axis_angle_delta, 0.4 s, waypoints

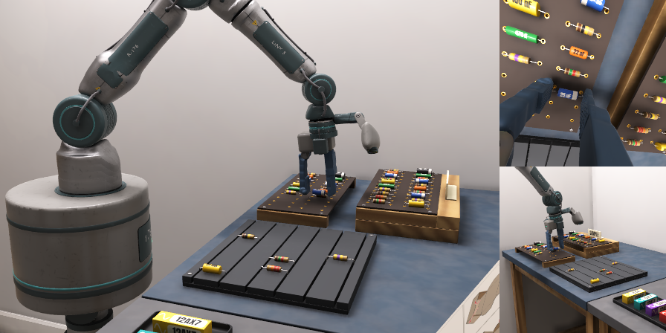R 624 -47 40, 12 -5 -99, 91 -39 13, 50. Camera 392 -1283 394, 3 97 -23, 100 -3 -1

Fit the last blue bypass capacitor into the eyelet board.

position: 0.0 -0.2 0.0; rotation: 0.91 -0.35 0.22 0.1; gripper: 4.4
